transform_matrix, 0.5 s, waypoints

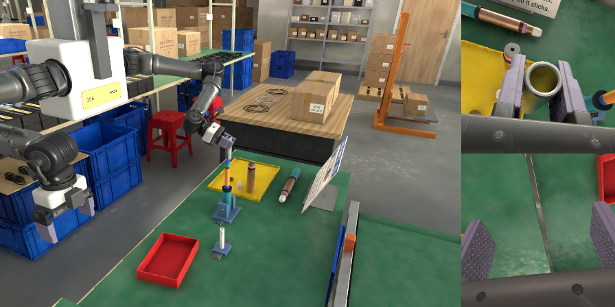R 478 -543 1034, 0 0 -100, 0 100 0, 94. L 581 140 979, 89 15 -42, 17 -99 0, 26. Base. Camera 1030 -935 1496, -34 83 -44, 92 40 3
right matrix: -1.000 0.000 0.000 0.478 0.000 1.000 -0.001 -0.543 0.000 -0.001 -1.000 1.034; gripper: 0.094
left matrix: 0.417 0.168 0.893 0.581 0.071 -0.986 0.153 0.140 0.906 -0.001 -0.423 0.979; gripper: 0.026
base: 0.000 0.000 0.000

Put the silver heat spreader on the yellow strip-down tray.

left matrix: 0.410 0.235 0.881 0.562 0.100 -0.972 0.213 0.185 0.907 0.000 -0.422 0.855; gripper: 0.020
